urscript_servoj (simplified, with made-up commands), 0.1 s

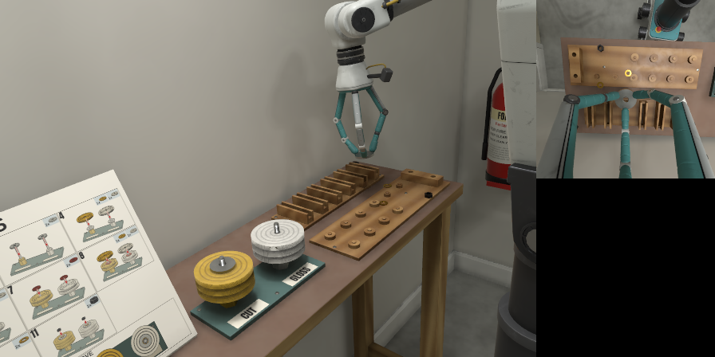R joints 94 52 -110 113 91 -79 -7, 498 -244 123, -12 -2 -99, 37 92 -7, 31, tips 0 -20 198, 19 11 198, -20 11 199. Torso joints 482. Base. Camera -159 565 515, 72 -57 -39, -65 -75 -10
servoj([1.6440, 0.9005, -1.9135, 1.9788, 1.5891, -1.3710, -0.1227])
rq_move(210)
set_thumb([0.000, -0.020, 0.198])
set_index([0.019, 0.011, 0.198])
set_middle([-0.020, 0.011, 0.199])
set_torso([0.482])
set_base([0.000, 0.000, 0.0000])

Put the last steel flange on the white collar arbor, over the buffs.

servoj([1.6599, 0.8064, -1.8854, 2.0550, 1.5929, -1.3714, -0.1301])
rq_move(232)
set_thumb([0.000, -0.015, 0.197])
set_index([0.010, 0.006, 0.196])
set_middle([-0.011, 0.006, 0.196])
set_torso([0.483])
set_base([0.000, 0.000, 0.0001])
